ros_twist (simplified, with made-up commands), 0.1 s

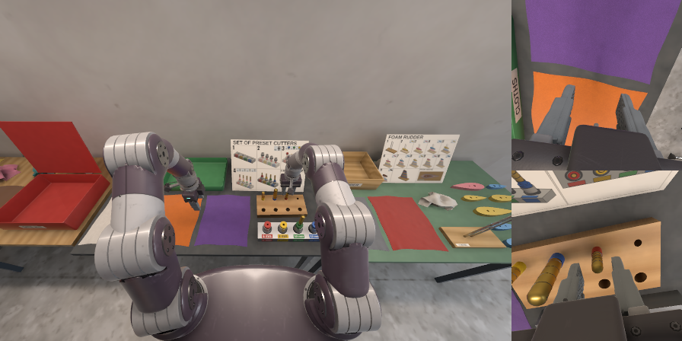R 534 -167 100, 1 0 -100, -1 -100 0, 36. L 431 258 168, 0 -1 -100, -100 1 0, 52. Base. Head 0 48. Camera 22 0 838, 67 0 -74, 0 -100 0

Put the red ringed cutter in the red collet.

right_twist: {linear: {x: 0.001, y: -0.004, z: -0.025}, angular: {x: 0.00, y: 0.00, z: 0.00}}
right_gripper: {position: 0.036}
left_twist: {linear: {x: 0.000, y: 0.000, z: 0.000}, angular: {x: 0.00, y: 0.00, z: 0.00}}
left_gripper: {position: 0.052}
cmd_vel: {linear: {x: 0.000, y: 0.000}, angular: {z: 0.00}}
head: {pan: 0.00, tilt: 0.00}
